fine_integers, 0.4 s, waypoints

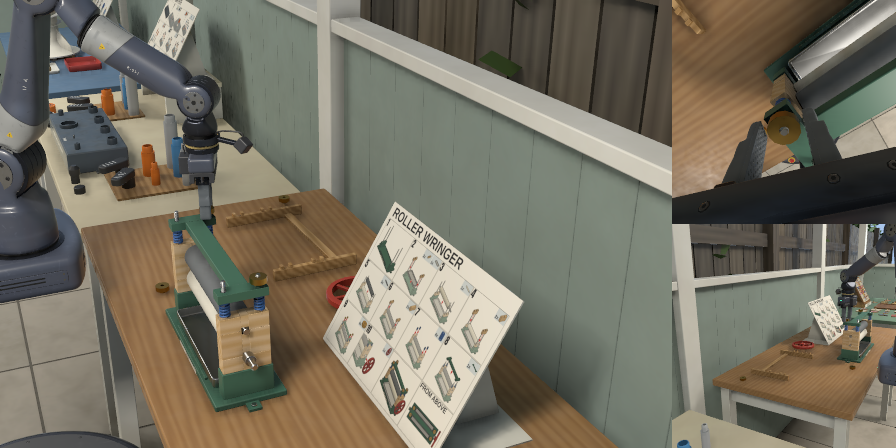R 399 -192 228, 0 0 -100, -33 -94 0, 38. Base. Camera 14 -1758 898, 35 84 -41, 92 -39 -1
39950,-19244,22794,30951,-5219,-53,3793,0,0,0

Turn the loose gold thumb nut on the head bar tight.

39926,-19161,22766,31321,-1925,-50,3792,-3,-16,-2
